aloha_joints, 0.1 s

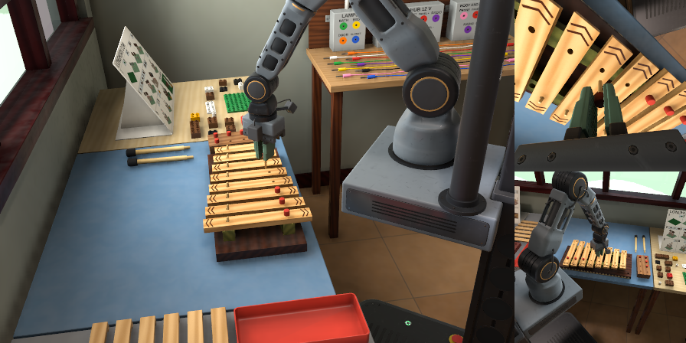R joints -9 33 119 -1 28 105, 445 63 133, 0 0 -100, -100 10 0, 12. Torso joints 573. Base. Camera -173 1102 805, 45 -73 -52, -86 -50 -5
[-0.163, 0.571, 2.079, -0.009, 0.494, 1.841, 0.13, 0.573, 0.000, 0.000, 0.000]

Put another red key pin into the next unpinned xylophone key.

[-0.238, 0.543, 2.169, 0.000, 0.435, 1.908, 0.00, 0.573, 0.000, 0.000, 0.000]
